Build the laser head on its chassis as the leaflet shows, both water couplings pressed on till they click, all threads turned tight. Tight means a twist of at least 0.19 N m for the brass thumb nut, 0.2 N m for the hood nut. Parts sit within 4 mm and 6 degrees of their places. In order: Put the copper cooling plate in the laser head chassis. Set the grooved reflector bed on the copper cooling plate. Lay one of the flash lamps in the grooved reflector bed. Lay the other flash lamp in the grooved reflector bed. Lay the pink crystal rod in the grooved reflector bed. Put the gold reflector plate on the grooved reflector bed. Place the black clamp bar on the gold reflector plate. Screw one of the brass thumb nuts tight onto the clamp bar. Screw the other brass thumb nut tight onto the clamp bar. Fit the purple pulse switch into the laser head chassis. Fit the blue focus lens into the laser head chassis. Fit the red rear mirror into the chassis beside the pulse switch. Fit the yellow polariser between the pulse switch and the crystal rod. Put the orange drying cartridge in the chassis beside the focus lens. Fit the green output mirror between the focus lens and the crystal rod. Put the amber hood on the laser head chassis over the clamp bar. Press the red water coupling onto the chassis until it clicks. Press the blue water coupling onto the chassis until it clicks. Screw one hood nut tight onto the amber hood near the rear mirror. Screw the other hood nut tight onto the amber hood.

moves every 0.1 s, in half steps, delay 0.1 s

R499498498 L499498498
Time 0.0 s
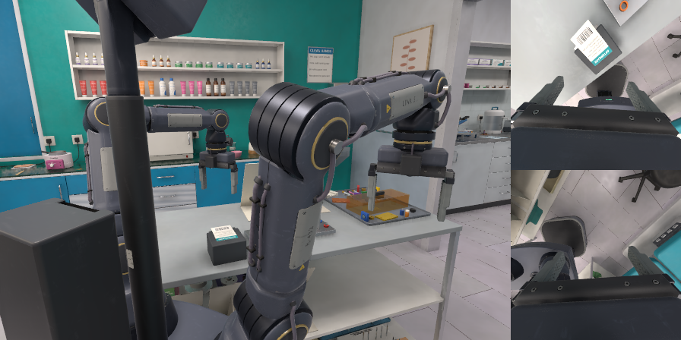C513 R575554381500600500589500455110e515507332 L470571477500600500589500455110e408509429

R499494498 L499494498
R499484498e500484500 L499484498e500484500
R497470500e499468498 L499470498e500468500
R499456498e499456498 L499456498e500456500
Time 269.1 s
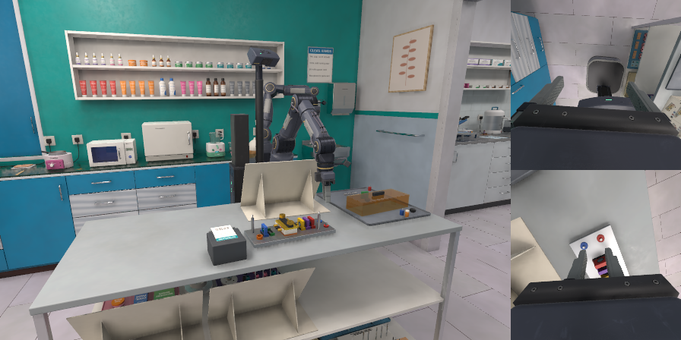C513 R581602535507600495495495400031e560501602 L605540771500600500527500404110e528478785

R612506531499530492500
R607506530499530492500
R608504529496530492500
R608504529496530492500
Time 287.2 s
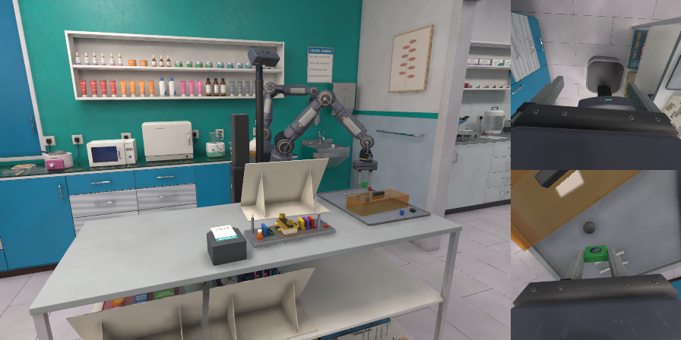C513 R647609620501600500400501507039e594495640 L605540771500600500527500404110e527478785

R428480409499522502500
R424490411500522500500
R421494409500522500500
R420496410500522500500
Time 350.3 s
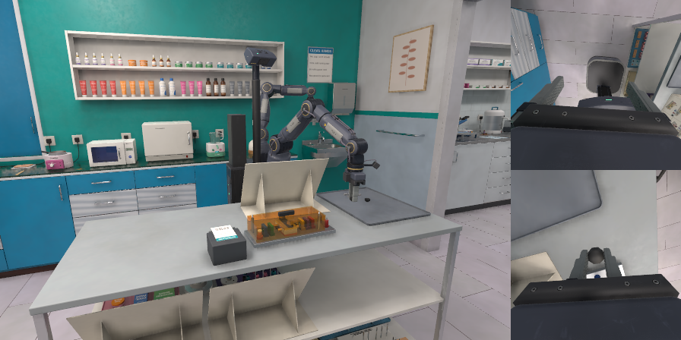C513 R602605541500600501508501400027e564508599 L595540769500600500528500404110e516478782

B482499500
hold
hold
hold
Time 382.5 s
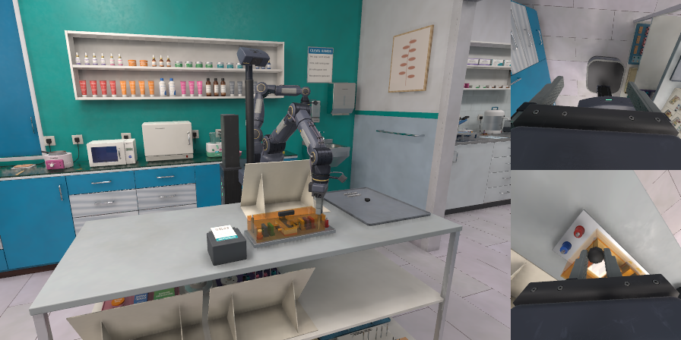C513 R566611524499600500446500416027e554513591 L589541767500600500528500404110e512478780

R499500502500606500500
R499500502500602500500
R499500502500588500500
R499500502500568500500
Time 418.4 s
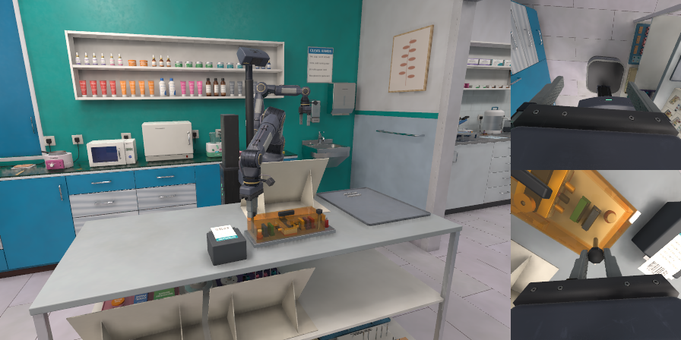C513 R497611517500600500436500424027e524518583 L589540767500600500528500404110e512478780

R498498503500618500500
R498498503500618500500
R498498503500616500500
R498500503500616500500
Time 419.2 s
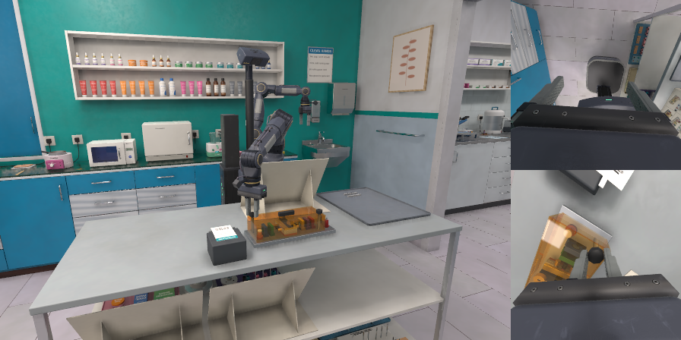C513 R497611517500600500429500570027e532521581 L589540767500600500528500404110e512478780

R498500503500618500500
R498500503500616500500
R498500503500616500500
R498500503500618500500
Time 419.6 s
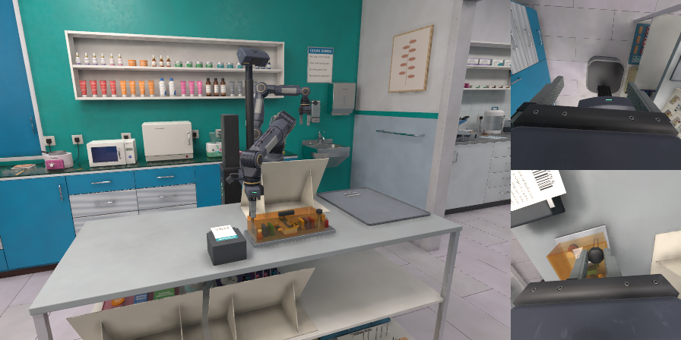C513 R497611517500600500503500600027e535524580 L589540767500600500528500404110e512478780

R498500503500618500500
R498500503500608500510
R498498503500570500500
R498498503500522500500
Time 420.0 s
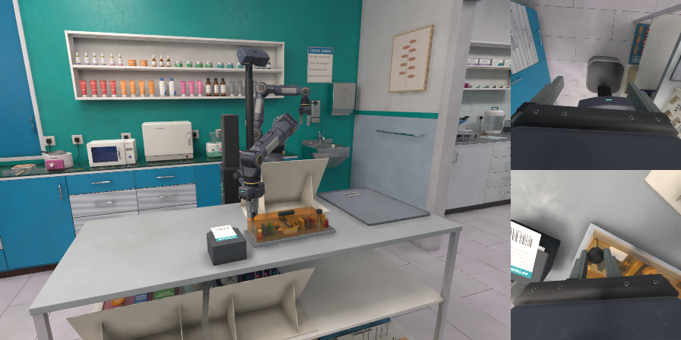C513 R497611517500600500573500569027e537526579 L589540767500600500528500404110e512478780

R498498503500462500500
R498498503500414500500
R499498502500392500500
R499498502500386500500
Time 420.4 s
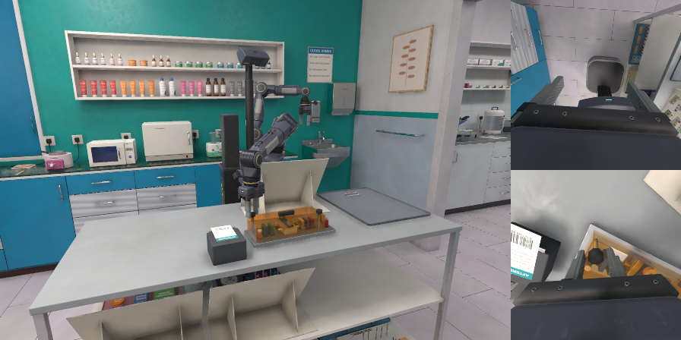C513 R497611518500600500545500589037e535524580 L589540767500600500528500404110e512478780

R499498502500388500500
R500498500500386500500
R499498502500386500500e492492504
R499498502500386500500
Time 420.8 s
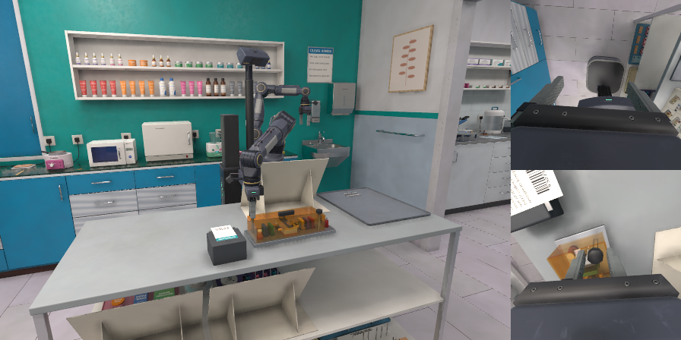C513 R497611518500600500467500595037e533522581 L589540767500600500528500404110e512478780

R500498503500386500500
R499498502500386500500
R499498502500388500500
R499498502500388500500
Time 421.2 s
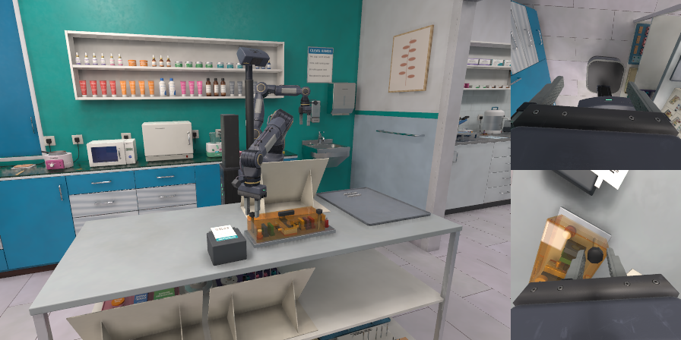C513 R497611518499600500409500542037e530520582 L589540767500600500528500404110e512478780

R499498502500386500500
R499500502500386500500
R499498502500386500500
R499498502500386500500
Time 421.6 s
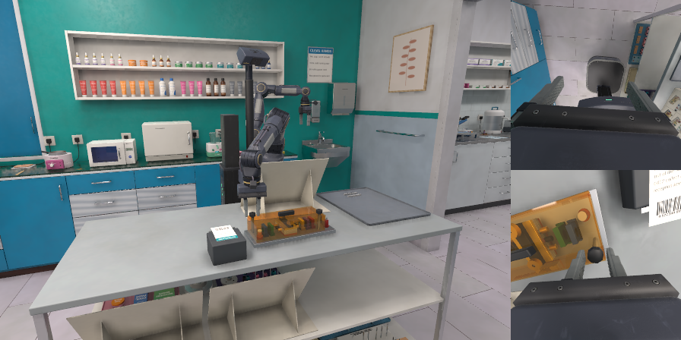C513 R497611518500600500407500463037e526518582 L589540767500600500528500404110e512478780

R500498503500386500500
R499498502500388500500
R500498500500386500500
R499498502500386500500
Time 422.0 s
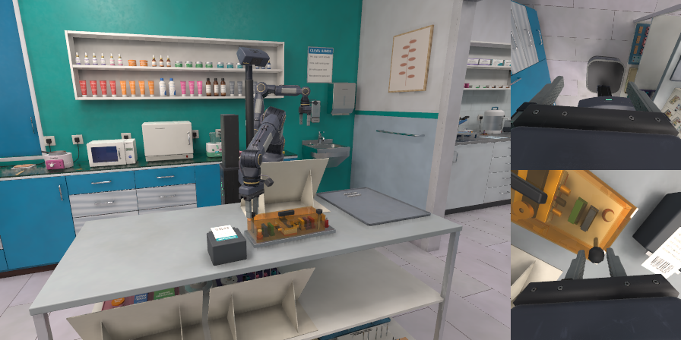C513 R497611518500600500453500412037e523517583 L589540767500600500528500404110e512478780

R499498502500388500500
R499498502500394500483
R499498502498432499500
R502498501498470499500
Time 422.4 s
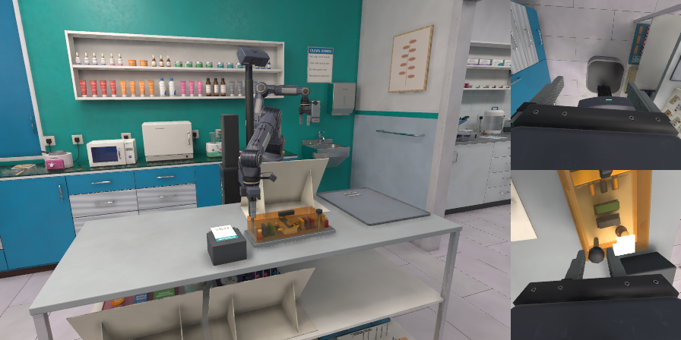C513 R497611518500600500537500407037e518516584 L589540767500600500528500404110e512478780

hold
hold
hold
hold
R499498504500542500490
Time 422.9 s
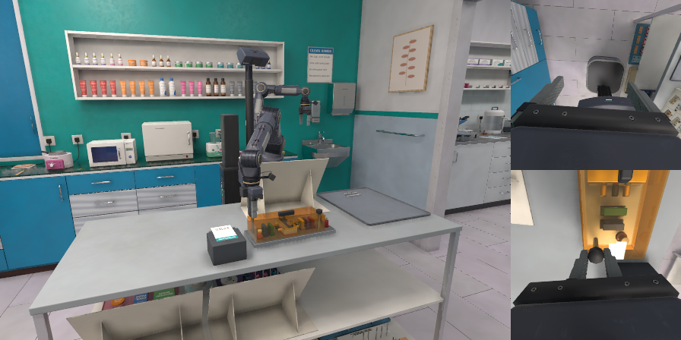C513 R497611517501600500542499409027e518516584 L589540767500600500528500404110e512478780

R499498504500584500500
R499498504500604500500
R499498504500606500500
R500498503500608500500
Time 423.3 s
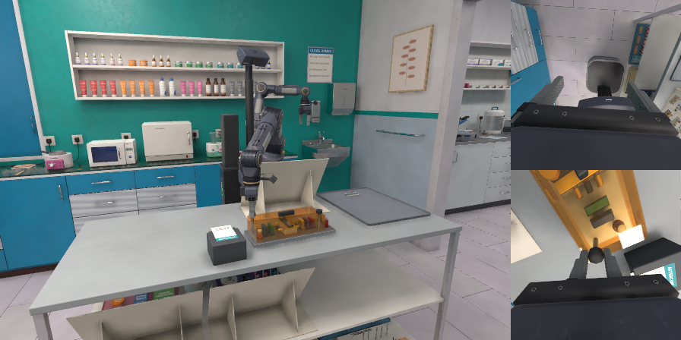C513 R497611517500600499479499402027e521517583 L589540767500600500528500404110e512478780

R500498503500608500500
R499498502500608500500
R499498502500606500500
R499498502500608500500
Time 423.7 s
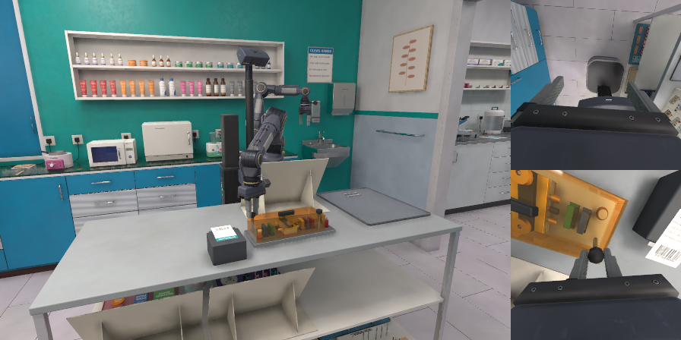C513 R497611518500600499417499444027e525518583 L589540767500600500528500404110e512478780

R499498502500606500500
R499498502500606500500
R499498502500602500500
R499498502500586500500
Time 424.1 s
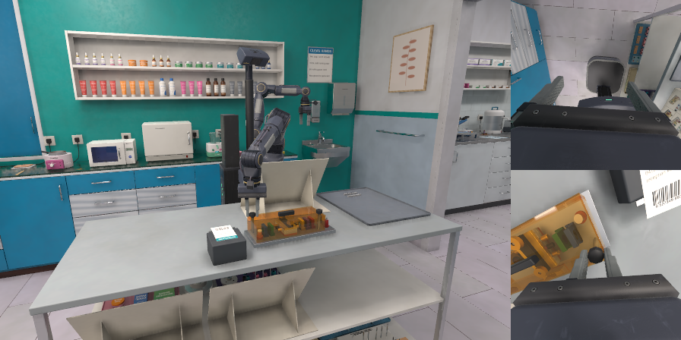C513 R497611518499600500401499516027e529520582 L589540767500600500528500404110e512478780

R498498503500566500500
R498498503500556500500
R498498503500556500500
R498498503500556500500
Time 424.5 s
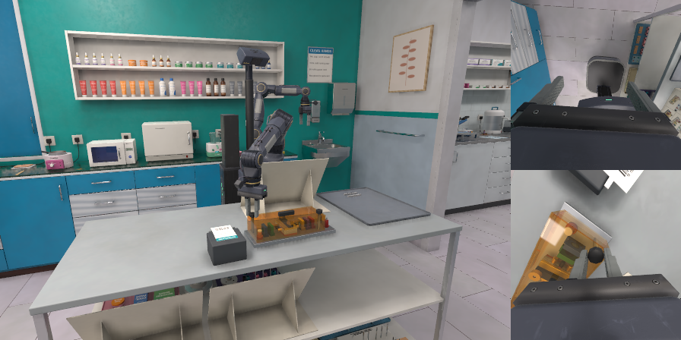C513 R497611518499600500418499557027e531521581 L589540767500600500528500404110e512478780

R498498503498556499500
R498498503498556499500
R498498503500556500500
R498498503500556500500
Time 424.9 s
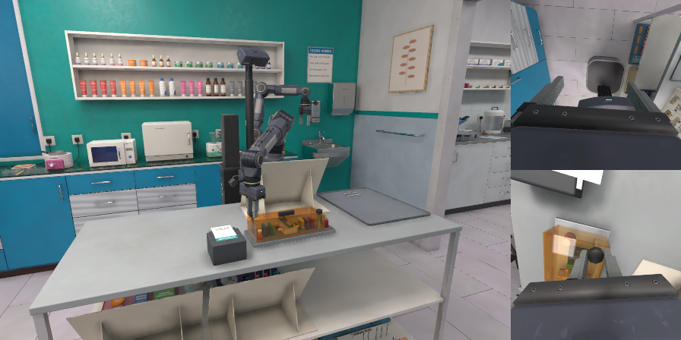C513 R497611518499600500445500584027e532522581 L589540767500600500528500404110e512478780

R498498503500556500500
R498498503500544500500
R499498502500488500500
hold
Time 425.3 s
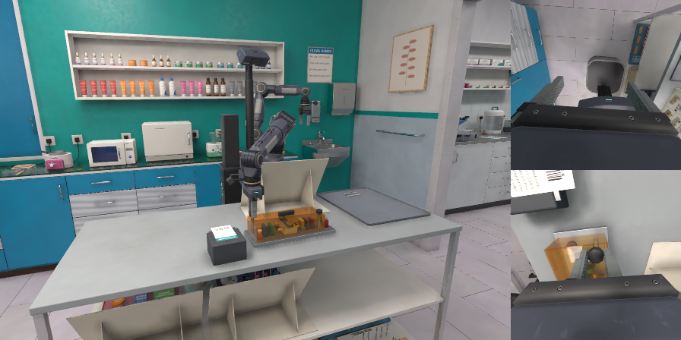C513 R498611517500600500469500595027e533523581 L589540767500600500528500404110e512478780

hold
hold
hold
R499498502500498500510
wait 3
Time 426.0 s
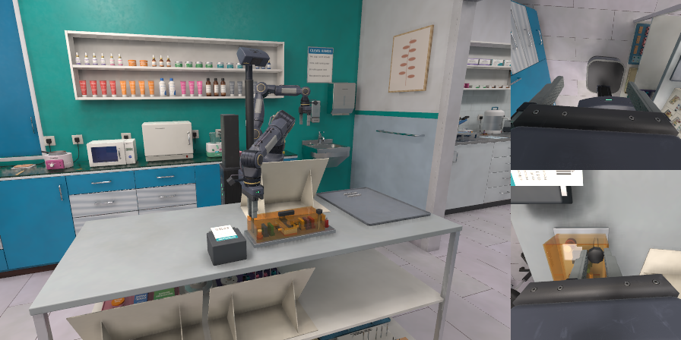C513 R498611517500600500458500591027e533522581 L589540767500600500528500404110e512478780

hold
hold
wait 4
R500500503
hold
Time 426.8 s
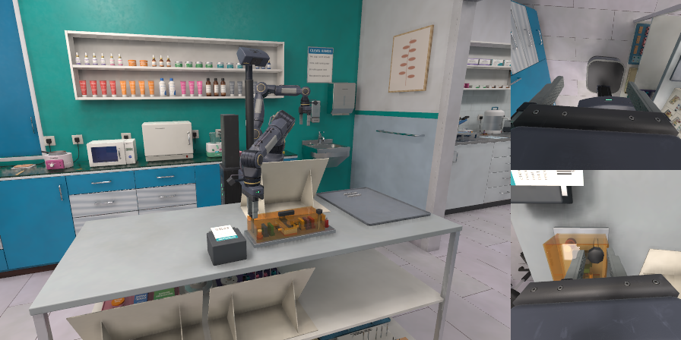C513 R497611517500600500457500590037e533522581 L589540767500600500528500404110e512478780

R500498503
hold
hold
R499470504
R502438507500500500540
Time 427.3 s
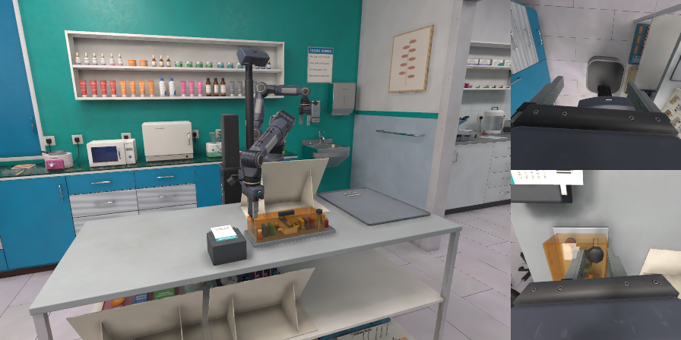C513 R498610518500600500457500590037e533521581 L589540767500600500528500404110e512478780

R508406519500500500540
R514398531500500500540
R515396534500500500540
R515402534500500500540
